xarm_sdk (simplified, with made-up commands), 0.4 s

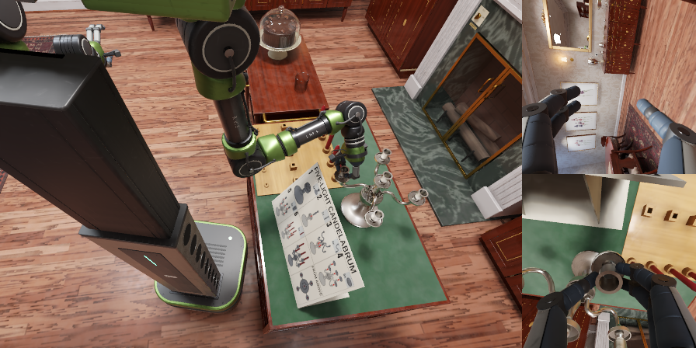R 206 -597 1017, 1 -4 -100, 86 50 -1, 20, tips 0 -20 144, 12 17 146, -12 16 146. L 501 326 1232, 95 24 -18, -17 -4 -98, 80, tips 0 49 146, 12 -48 147, -12 -48 147. Base. Camera -347 -345 1817, 53 5 -85, 12 -99 2
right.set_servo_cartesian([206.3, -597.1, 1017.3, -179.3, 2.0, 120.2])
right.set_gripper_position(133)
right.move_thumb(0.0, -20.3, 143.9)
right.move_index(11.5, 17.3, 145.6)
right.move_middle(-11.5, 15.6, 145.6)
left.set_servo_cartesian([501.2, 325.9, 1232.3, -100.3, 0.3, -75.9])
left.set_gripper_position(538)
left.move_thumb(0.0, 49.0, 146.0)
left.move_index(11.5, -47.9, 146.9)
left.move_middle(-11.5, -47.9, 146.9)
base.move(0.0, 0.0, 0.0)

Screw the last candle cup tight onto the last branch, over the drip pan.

right.set_servo_cartesian([205.5, -597.1, 1018.4, -179.2, 1.9, 101.7])
right.set_gripper_position(31)
right.move_thumb(0.0, -11.3, 140.9)
right.move_index(11.5, 10.1, 143.7)
right.move_middle(-11.5, 7.4, 142.7)
left.set_servo_cartesian([501.3, 325.4, 1232.4, -100.3, 0.2, -75.8])
left.set_gripper_position(539)
left.move_thumb(0.0, 49.2, 146.0)
left.move_index(11.5, -47.9, 146.5)
left.move_middle(-11.5, -47.9, 146.5)
base.move(-0.2, 0.0, 0.0)
